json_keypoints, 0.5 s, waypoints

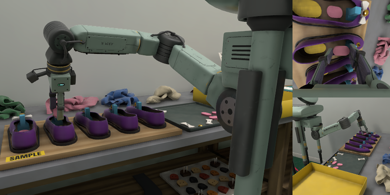R 644 374 933, 41 0 -91, 91 0 41, 47. Base. Camera -140 474 1131, 86 -46 -21, -47 -88 1
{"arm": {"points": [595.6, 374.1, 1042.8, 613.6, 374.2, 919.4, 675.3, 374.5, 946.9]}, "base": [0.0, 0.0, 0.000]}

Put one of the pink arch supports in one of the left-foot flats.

{"arm": {"points": [594.4, 373.8, 1014.3, 614.1, 374.1, 891.7, 672.4, 374.9, 917.7]}}
